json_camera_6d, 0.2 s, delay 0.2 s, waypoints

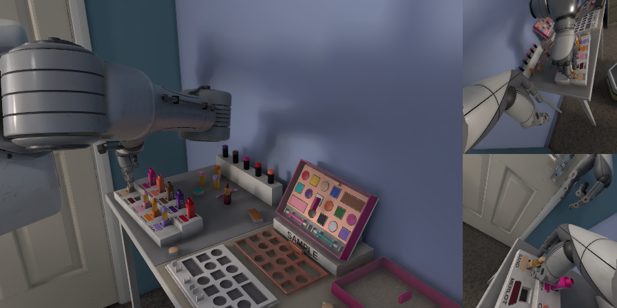R -309 80 1244, 5 91 42, -42 -36 83, 16, tips 15 27 134, 17 71 135, 7 48 70, -11 45 65. L -398 -71 1345, 2 92 39, -98 -5 19, 14, tips 15 -29 135, 17 -73 135, 7 -47 80, -11 -43 71. Camera 614, -3 -92 -39
{"right": {"position": [-0.309, 0.080, 1.244], "rotation": [-0.905, 0.218, -0.366, -0.424, -0.365, 0.829], "gripper": 0.016, "thumb": [0.015, 0.027, 0.134], "index": [0.017, 0.071, 0.135], "middle": [0.007, 0.048, 0.070], "ring": [-0.011, 0.045, 0.065]}, "left": {"position": [-0.398, -0.071, 1.345], "rotation": [-0.195, 0.389, -0.900, -0.980, -0.055, 0.189], "gripper": 0.014, "thumb": [0.015, -0.029, 0.135], "index": [0.017, -0.073, 0.135], "middle": [0.007, -0.047, 0.080], "ring": [-0.011, -0.043, 0.071]}}

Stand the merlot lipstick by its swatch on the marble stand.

{"right": {"position": [-0.310, 0.071, 1.239], "rotation": [-0.905, 0.218, -0.366, -0.424, -0.365, 0.829], "gripper": 0.018, "thumb": [0.015, 0.026, 0.134], "index": [0.016, 0.074, 0.135], "middle": [0.007, 0.047, 0.078], "ring": [-0.011, 0.044, 0.071]}, "left": {"position": [-0.397, -0.071, 1.345], "rotation": [-0.195, 0.399, -0.896, -0.980, -0.051, 0.191], "gripper": 0.015, "thumb": [0.015, -0.029, 0.135], "index": [0.016, -0.073, 0.135], "middle": [0.007, -0.047, 0.080], "ring": [-0.011, -0.043, 0.071]}}
